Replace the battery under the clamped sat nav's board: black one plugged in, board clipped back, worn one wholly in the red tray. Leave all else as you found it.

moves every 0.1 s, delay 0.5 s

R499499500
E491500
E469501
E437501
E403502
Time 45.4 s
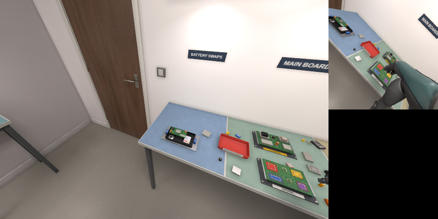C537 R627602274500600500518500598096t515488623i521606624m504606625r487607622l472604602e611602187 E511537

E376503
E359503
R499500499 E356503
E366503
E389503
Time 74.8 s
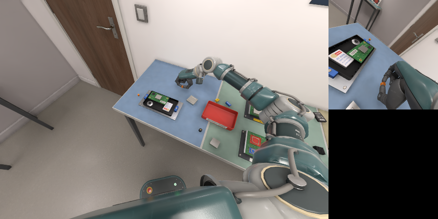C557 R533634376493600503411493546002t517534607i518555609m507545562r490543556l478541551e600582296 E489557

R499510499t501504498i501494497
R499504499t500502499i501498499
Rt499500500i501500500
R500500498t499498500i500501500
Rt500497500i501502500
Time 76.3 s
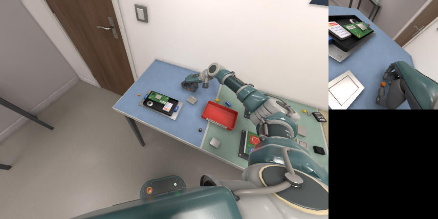C557 R544649383493600504411493546012t517528606i518565608m507543569r490542560l478539555e596587297 E489557

R499498499t500497500i500502499
R499493498
R498485498i500502500
R495474496t499493501i499507500
R487468493500499499500t498490501i499510500
R471474485499499499500t498492500i499508500
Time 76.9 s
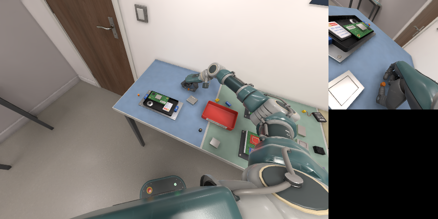C557 R544649383493600504411493546011t517529606i518565608m507543574r490540565l478539559e596587297 E489557

R455485478499499499500t499496499e499495503
R447494475e495498506
R447497475500500499500
R447500474499500499500
R447499474499499499500
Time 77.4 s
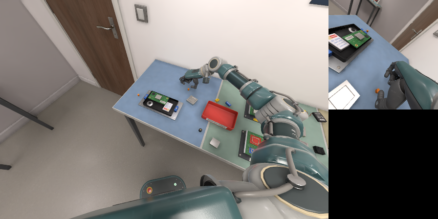C557 R540638381494600504411493545025t516519607i517575607m507543574r490540566l478539559e598584297 E489557

R449500475
R454501477500500499500
R468505484500500499500
R482508491
R494507496
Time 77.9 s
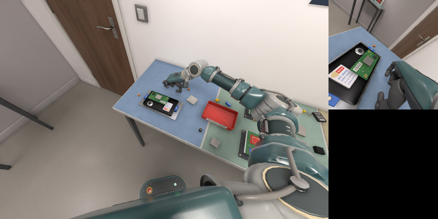C557 R513635368496600502410495544028t516517606i516577608m507543574r490540566l478539559e596583300 E489557

hold
hold
hold
R499503499
R499507499500499500500
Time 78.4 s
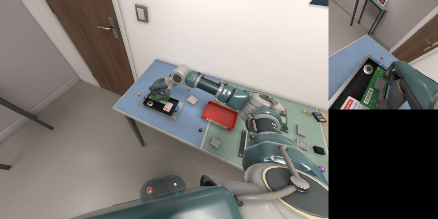C557 R496638360497600501410497544028t516517606i516577608m507543574r490540566l478539559e588587304 E489557

R499509498
R499507498t501503500i500497500
R499504499t501505500i500495500
Ri500495500
Rt501503500i501495500
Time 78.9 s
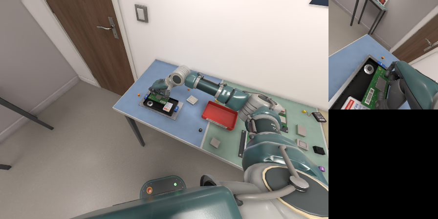C557 R496639360497600501410497543028t516517606i516577608m507543574r490540566l478539559e587588304 E489557

Ri500495500
Rt500501500i500495500
Rt499498500i500499500
Rt500501499i501497498r500501499
Rt500505498i501494497m500500497r500500497l501500498
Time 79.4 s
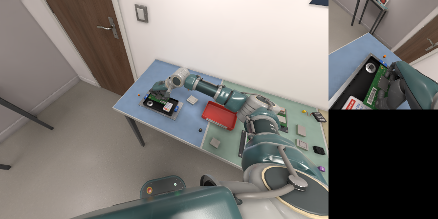C557 R496642359497600501410497543021t516522606i517572608m507543574r490540566l478539559e587589303 E489557

Rt500508498i501492497
R500498498m500500497r500500497l501501497
R499492498t501509498i502490497m500500497r500500497
R500485501i502489496m500500497r500500497l500500498
R506479512m500500497r500500497l500500498
R513478526m500500497l500500498
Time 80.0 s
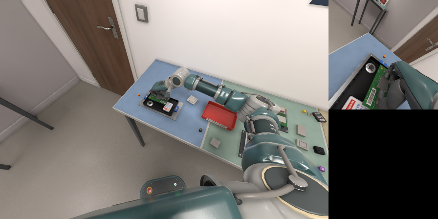C557 R496642359497600501410497543018t517523606i517568607m507543573r490540564l479539559e587589303 E489557

R519485541t500509496m500500497r500501497l500501498
R522496549
R521513546m500501498l500501498
R517525537m500501498r499501499
R510530520e483507505
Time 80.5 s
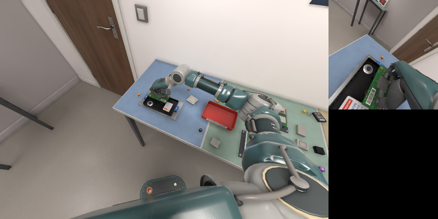C557 R497637362497600501410497543017t517523607i518568608m507543568r490540560l479540555e587587304 E489557

R503527506
R500519499501500500500m500501499r500502499l500501499
R499512498t500507497i501492497r500501499
R499505499t500502499i500497499m500500501r500499500l501500500
Rt500499500i500501500m500499501r500499501l500499501
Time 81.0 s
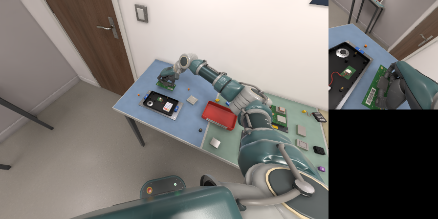C557 R507639384497600501410497543018t517523607i517568608m507544564r490541557l478541552e579586309 E489557

Rt500498500
Rt499497500i500502500
Rt500497500i500502500
Rt500497500i500503500
Rt500499500m500499504r500499502l501499502
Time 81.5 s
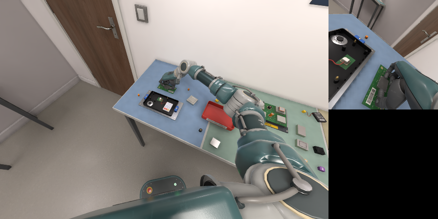C557 R509648386497600501410496543018t517524607i517568608m507545563r490542556l478542551e576589309 E489557

Ri499503500m500500506r500499506l501498503
R499498498m500500506l501499505
R499497498m500500506
R499496499t499500499r500500502l500500503
Rm500500503r500500502
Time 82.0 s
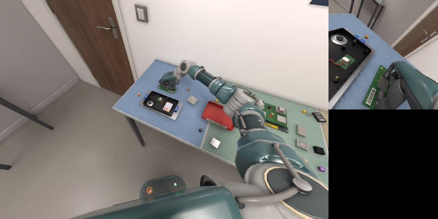C557 R508648386497600502410496543023t517520607i517571608m507544564r490541557l478541552e576589309 E489557

R499497499r500500502l500500502
Rr500500502
hold
hold
R500493498
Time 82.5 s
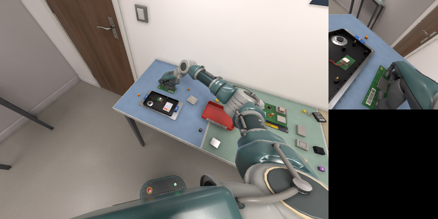C557 R508648386497600501410496543025t517519607i516574608m507543573r490540563l479539557e576589309 E489557

R499485497t500502500i500497499
R497474491t501508500i501491499
R493470481t501511500i501489500
R486477465i500495500
R481490451500500501500t500502500i500500499
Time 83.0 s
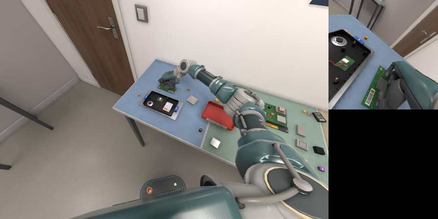C557 R508647386497600501410496543025t516519606i516574608m507543574r490540566l478539559e576588309 E489557

R480501447t500497500i500498499e521503486
R481507453t500495500i500498500e514504489
R487513469500500500500t500502500i500498501e507506492
R494516486t500503499i500499499
R498511496t500501500i500499500
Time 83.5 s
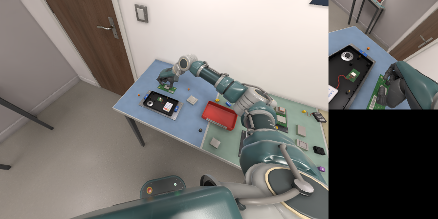C557 R504636376497600502410496543009t517530606i517565608m507543574r490540566l478539559e583585308 E489557

Rt501500500
Rt501503499i501496499m500500499r500500499l501500499
Rt500502500i500500501m499500501r500500501l501500500
R499500499t500502500i500498500m499500500r500499500
R499504499t500500501i500502501m500500501r500500501
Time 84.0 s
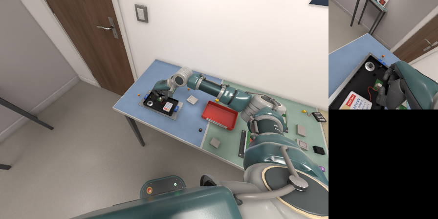C557 R498640359496600502410495543009t517529606i518563607m507543574r490540566l478539559e589588303 E489557

R500509499i500501500
R500510499
R499508499
hold
hold
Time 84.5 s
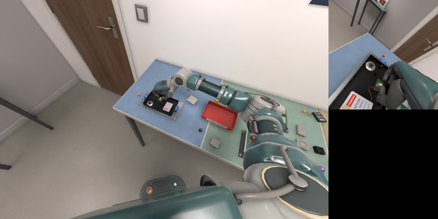C557 R498641359495600502410495543006t518531606i518561608m506543574r490540566l479539559e589588302 E489557

Rt500503500i500497500
Rt500505500i500495500
Ri500495500
Ri501495500
R499500499i501495500
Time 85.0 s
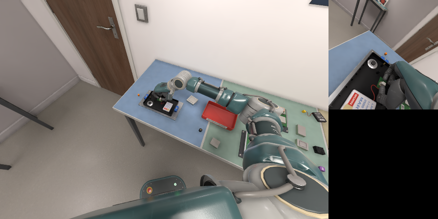C557 R498645359495600502410495543007t518531606i518563608m506543574r490540566l479539559e588590302 E489557

Rt500503500i500500499
Rt500504499i500501499
Rt500501498i500497498r500500499
Rt501508494i502489495m500500498r500500498l500500499
Rt502516490i504483490m500500497r500500497l500500497
Rt503521486i505479485m500500497r500500497
